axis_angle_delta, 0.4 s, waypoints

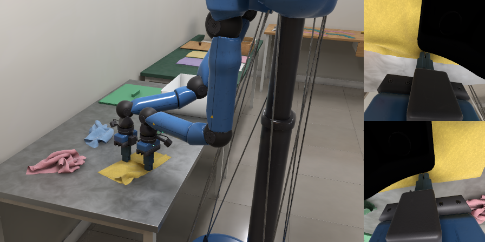R 479 61 814, 0 0 -100, 32 95 0, 2. L 364 100 815, 0 -1 -100, -32 -95 1, 2. Base. Camera -131 1430 1612, 24 -89 -38, -96 -28 4

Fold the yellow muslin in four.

right position: 0.0 -0.1 3.5; rotation: 0.14 -0.01 -0.99 0.3; gripper: 0.0
left position: 0.0 0.1 3.5; rotation: 0.96 0.28 0.00 0.5; gripper: 0.0
base: 0.0 0.0 0.0
